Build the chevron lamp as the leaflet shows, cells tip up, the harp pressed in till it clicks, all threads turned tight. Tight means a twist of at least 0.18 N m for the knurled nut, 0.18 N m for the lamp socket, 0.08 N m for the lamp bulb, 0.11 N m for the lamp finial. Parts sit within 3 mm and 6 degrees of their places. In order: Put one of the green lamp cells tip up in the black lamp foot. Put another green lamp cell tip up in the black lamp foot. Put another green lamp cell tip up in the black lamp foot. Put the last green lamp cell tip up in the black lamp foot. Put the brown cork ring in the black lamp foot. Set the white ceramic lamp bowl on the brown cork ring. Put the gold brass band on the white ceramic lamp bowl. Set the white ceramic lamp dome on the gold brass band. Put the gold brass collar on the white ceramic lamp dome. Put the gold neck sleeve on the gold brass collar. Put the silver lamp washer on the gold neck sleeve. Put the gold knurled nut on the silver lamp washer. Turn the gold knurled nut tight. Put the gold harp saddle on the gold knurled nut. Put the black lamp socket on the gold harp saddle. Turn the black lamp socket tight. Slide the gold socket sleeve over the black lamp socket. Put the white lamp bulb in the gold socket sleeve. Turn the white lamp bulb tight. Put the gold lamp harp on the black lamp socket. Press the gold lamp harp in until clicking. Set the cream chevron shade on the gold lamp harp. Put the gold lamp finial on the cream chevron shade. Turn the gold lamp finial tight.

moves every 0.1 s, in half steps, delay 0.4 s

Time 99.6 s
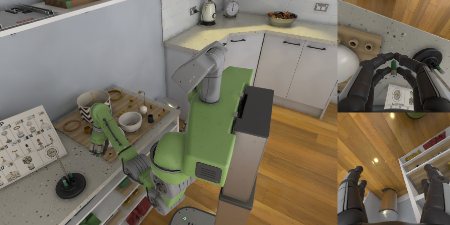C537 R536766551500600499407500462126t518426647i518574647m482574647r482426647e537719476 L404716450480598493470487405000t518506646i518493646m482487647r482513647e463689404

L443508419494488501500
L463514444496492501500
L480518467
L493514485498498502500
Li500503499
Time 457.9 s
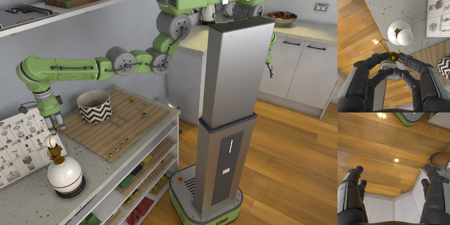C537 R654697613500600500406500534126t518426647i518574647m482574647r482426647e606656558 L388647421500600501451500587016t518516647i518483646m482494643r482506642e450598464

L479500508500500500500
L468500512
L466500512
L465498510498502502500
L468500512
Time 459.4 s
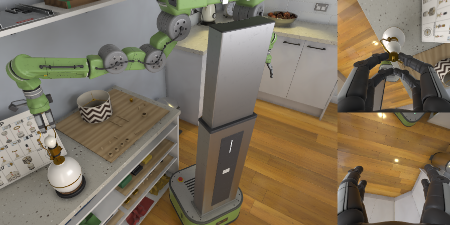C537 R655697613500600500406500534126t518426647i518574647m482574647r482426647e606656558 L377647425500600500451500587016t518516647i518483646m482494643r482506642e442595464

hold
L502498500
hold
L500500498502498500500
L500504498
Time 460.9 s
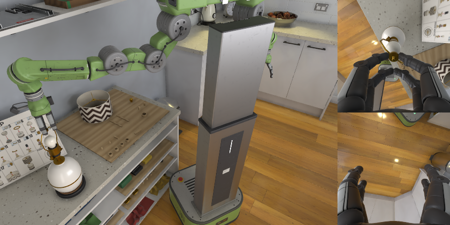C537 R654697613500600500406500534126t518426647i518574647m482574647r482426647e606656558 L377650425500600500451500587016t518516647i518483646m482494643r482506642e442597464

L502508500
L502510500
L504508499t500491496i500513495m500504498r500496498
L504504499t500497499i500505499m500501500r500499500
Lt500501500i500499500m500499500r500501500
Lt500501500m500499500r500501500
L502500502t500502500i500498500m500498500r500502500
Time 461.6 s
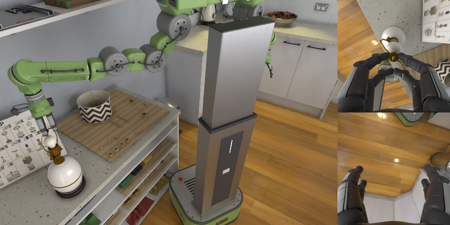C537 R654697613500600500406500534126t518426647i518574647m482574647r482426647e606656558 L377652425500600500451500587016t518516647i518483646m482494643r482506642e442598464

Lt500502500i500498500m500498500r500502500
Li500498500m500498500r500502500
Lm500497500r500503500
L502496500i500501500m500494502r500506502
L504488501i500501500m500493503r500508503
L504482501m500493503r500507503
L504486501r500505502
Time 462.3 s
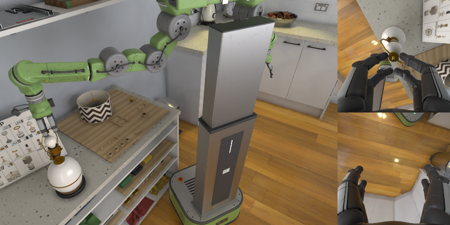C537 R654697613500600500406500534126t518426647i518574647m482574647r482426647e606656558 L377652425500600500451500587023t518519647i518480647m482491643r482509643e442598464

Lm500497501
hold
Lt500496500i500503500m500502501r500498501
Lt500494500i500505500m500504500r500496500
Lt500494500i500505500m500505500r500495500
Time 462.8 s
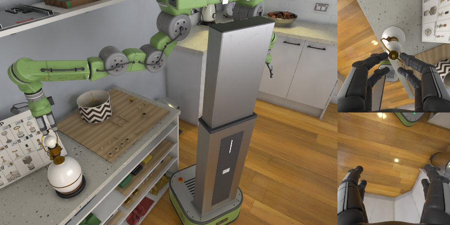C537 R655697613500600500406500534126t518426647i518574647m482574647r482426647e606656558 L377650425500600500451500587023t518520647i518481647m482482646r482518646e443597464

Lt500499500i500501500m500506500r500494500
Lm500505500r500495500
Lt500500499m500505500r500495500
Lm500506500r500494500
Lm500505500r500494500
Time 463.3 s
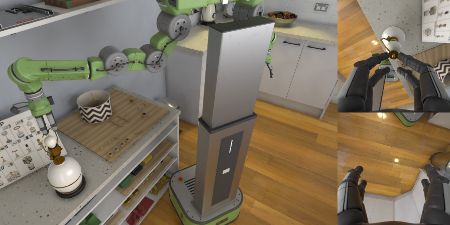C537 R654697613500600500406500534126t518426647i518574647m482574647r482426647e606656558 L377650425500600500451500587017t518516647i518483647m482486647r482514647e443597464

Li500502499r500497499
Lt500494498i500508497m500506497r500495497
Lt500493498i500510497m500507496r500493496
L502500500t500493498i500510497m500507496
L502504500r500493497
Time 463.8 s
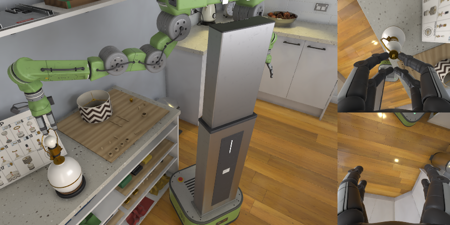C537 R654697613500600500406500534126t518426647i518574647m482574647r482426647e606656558 L377650425500600500451500587017t518516647i518483647m482493647r482507647e443597464

L502508502t500496499i500507498m500508497r500492497
L502510502t500496498i500508497m500510496r500490496
L500512502t500495498i500510496m500511495r500489495
Lt500494497i500511495m500512494r500488494
Lt500493497i500512495m500513493r500487493
L500510502t500492497i500514495m500514493r500486493
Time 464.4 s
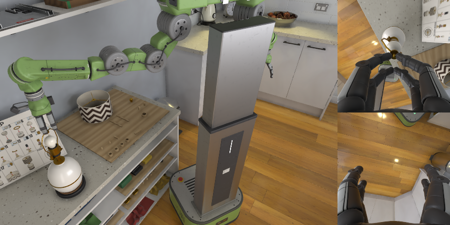C537 R655697613500600500406500534126t518426647i518574647m482574647r482426647e606656558 L377649425499600500451500587006t518511645i518488645m482494646r482506646e443597464

L500506502
L500500502
L500498502
L500496502
hold
hold
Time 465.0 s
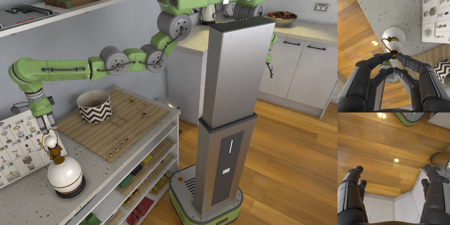C537 R655697613500600500406500534126t518426647i518574647m482574647r482426647e606656558 L377650425499600500451500587006t518511645i518488646m482495646r482505646e443597464

Lt500493497i500512494m500512494r500488494
Lt500499499i500505498m500502498r500498498
Lt500506501i500496500m500491501r500509501
Lt500509501i500493501m500487501r500513501
L502496502i500492501
Li500495501
Lt500501500i500498500
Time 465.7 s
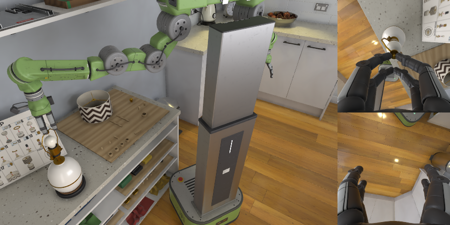C537 R655697613500600500406500534126t518426647i518574647m482574647r482426647e606656558 L377649425500600500451500587007t518511645i518488646m482494646r482506645e442597464

hold
hold
hold
L506482509
L509470519498500502500
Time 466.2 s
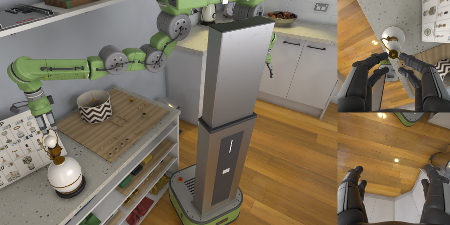C537 R655697613500600500406500534126t518426647i518574647m482574647r482426647e606656558 L377649425500600500451500587022t518519646i518481647m482481647r482519647e442597464

L514478534499502504500
L517500550497504505500
L511520573495506507500
L501532593494508511500
L489542610493510516500
L478548618491512518500
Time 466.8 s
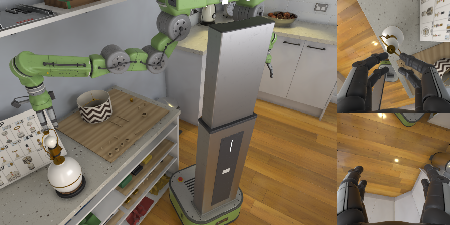C537 R654697613500600500406500534126t518426647i518574647m482574647r482426647e606656558 L379646430497600499451499587022t518519646i518481647m482481647r482519647e447599469

L475554618492514522500
L473554619492516524500
L474556616490516526500
L474558614490516526500
L476562614493516528500
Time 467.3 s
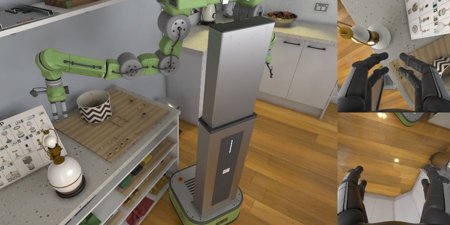C537 R655697613500600500406500534126t518426647i518574647m482574647r482426647e606656558 L376655456484598493459500591022t518519646i518481647m482481647r482519647e457617486

L475562612495516527500
L480558601496516525500
L483552586496514523500
L492542568497510519500
L502532557499508514500
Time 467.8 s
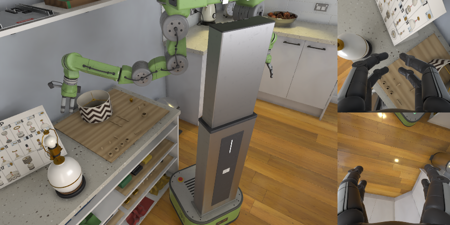C537 R655697614500600500406500534126t518426647i518574647m482574647r482426647e606656558 L368671487461591488473501596022t518519646i518481647m482481647r482519647e468634500

L511534561499508514500
L522546577499510516500
L529556594497512519500
L533564602498512521500
L530562598499510518500
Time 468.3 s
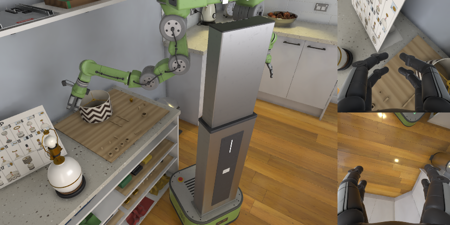C537 R655697614500600500406500534126t518426647i518574647m482574647r482426647e606656558 L365682508445583490482500598022t518519646i518481647m482481647r482519647e476641505

L526556587501508514500
L518542564499506508500
L512530543501504506500
L508514521
hold
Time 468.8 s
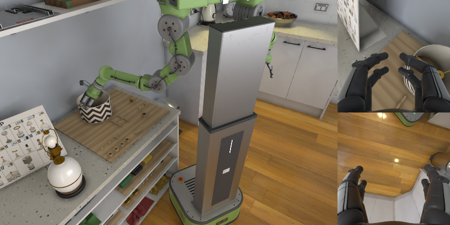C537 R655697614500600500406500534126t518426647i518574647m482574647r482426647e606656558 L371697533432573494491501600022t518519646i518481647m482481647r482519647e486648508

L500500498
hold
L500502498
L500512498500498500500
L500526498500496500500
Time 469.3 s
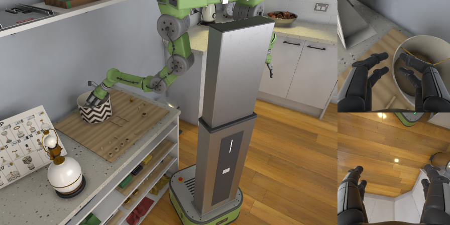C537 R655697614500600500406500534126t518426647i518574647m482574647r482426647e606656558 L374702541429571495493500600022t518519646i518481647m482481647r482519647e486649509

L500538498
L502544498
L502542498
L502536498
L502522498
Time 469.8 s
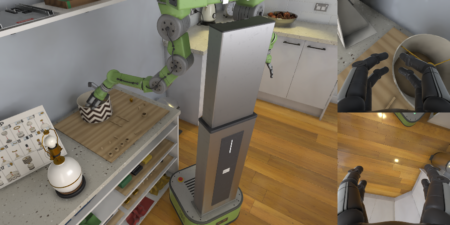C537 R655697614500600500406500534126t518426647i518574647m482574647r482426647e606656558 L373706541430571494492500600022t518519646i518481647m482481647r482519647e485650510

hold
hold
Lt500498500i500503500m500503500r500497500
Lt500496500i500505500m500505500r500495500
Lt500496500i500505500m500505500
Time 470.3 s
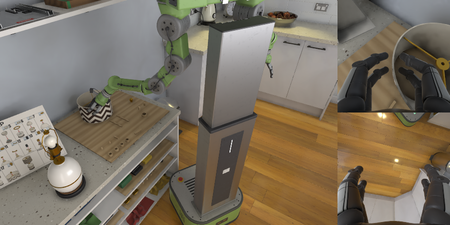C537 R655697614500600500406500534126t518426647i518574647m482574647r482426647e606656558 L374715541430571494492500600022t518519646i518481647m482481647r482519647e484651511

Lt500496500i500505500m500505500r500495500
Lt500496500i500505500m500505500r500495500
Lt500496500i500505500m500505500r500495500
Lt500496500i500505500m500506500r500495500
Lt500496500i500505500m500506500r500495500
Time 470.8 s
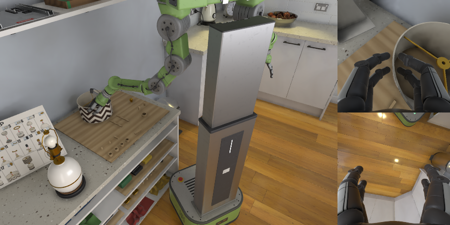C537 R655697614500600500406500534126t518426647i518574647m482574647r482426647e606656558 L374715541430571494492500600013t518515646i518486647m482486647r482514647e484651511

Lt500496500i500505500m500505500r500495500
Lt500496501i500505500m500501500r500499500
Lt500498500i500500499m500500499
L500500498t500493496i500513493m500514493r500486493
Lt500485491i500525486m500526485r500474486
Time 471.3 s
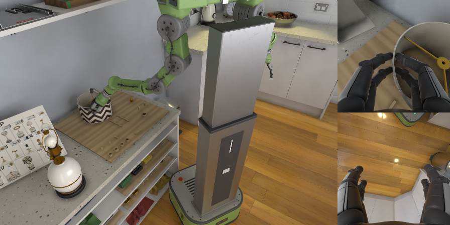C537 R655697614500600500406500534126t518426647i518574647m482574647r482426647e606656558 L374715541430571494492500600001t518509646i518492647m482493648r482508647e484651511

Lt500479487i500533479m500533479r500468479
Lt500480488i500531480
Lr500469480
Lt500481489m500531480
L500498498
L497498496
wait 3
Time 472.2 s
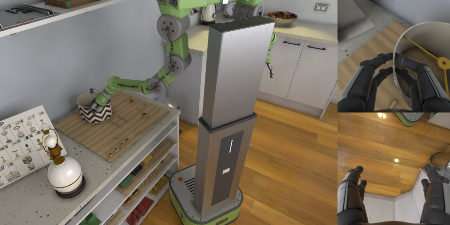C537 R655697614500600500406500534126t518426647i518574647m482574647r482426647e606656558 L374715541430571494492500600000t518506645i518494646m482495646r482506646e484651511

L501478496510510500500
L498454490521520502500
L485432474519514503500
L471416461511504502500i500529482m500531481
L457404451504496501500
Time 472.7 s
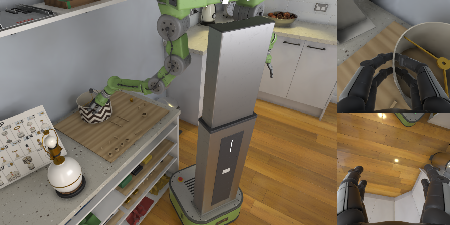C537 R655697614500600500406500534126t518426647i518574647m482574647r482426647e606656558 L373713541430571498494498600000t518506645i518494646m482495646r482506646e485651510

L449398444502490500500
L450404446500488500500
L457416451500488500500
L471434461500490500500
L478440467500492500500
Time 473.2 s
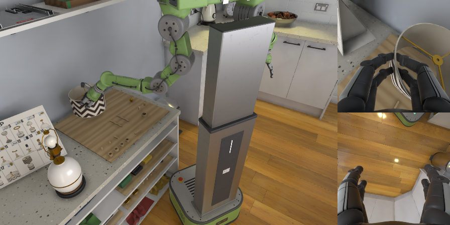C537 R655697614500600500406500534126t518426647i518574647m482574647r482426647e606656558 L365692531429570506498489599000t518507646i518495646m482495646r482506646e484647506

L484434466500492500500
L483420460502490502500
L483424464502490502500
L488436470500490500500
L490434467500488498500
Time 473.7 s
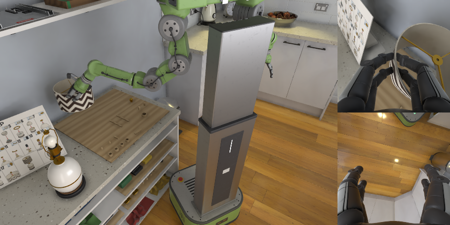C537 R655697614500600500406500534126t518426647i518574647m482574647r482426647e606656558 L357673521429570500489489599000t518507646i518495646m482495646r482506646e476642506

L489424461500486500500t501479488
L494426456500484500500
L502438453500484500500
L509448448500480500500
L516458442502474500500
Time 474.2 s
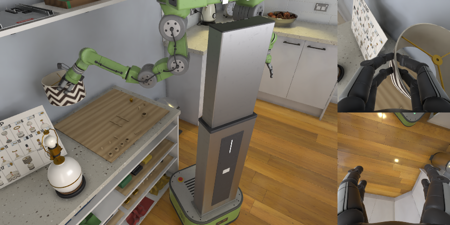C537 R655697614500600500406500534126t518426647i518574647m482574647r482426647e606656558 L353654511429570493479489597000t518507646i518495646m482495646r482506646e470636506

L521466435502470500500
L524468431500468502500
L525472435500468500500
L525472437500470500500
L537466424500464500500
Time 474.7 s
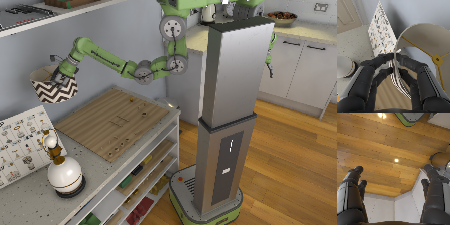C537 R655697614500600500406500534126t518426647i518574647m482574647r482426647e606656558 L356642497432570479460489591000t518507646i518495646m482495646r482506646e467632504

L553456409500454500500
L563450397500446500500
L566448395500446500500i500528483r500468480
L566450393500448500500
L564454395500450498500
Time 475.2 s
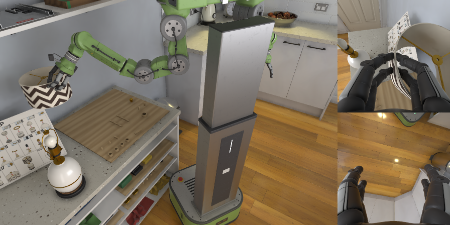C537 R654697614500600500406500534126t518426647i518574647m482574647r482426647e606656558 L365633477442570458433489574000t518507646i518495646m482495646r482506646e468629502

L555462409500458498500
L547470424498468500500
L539478436498474500500
L538484440500478500500
L548490428500478500500
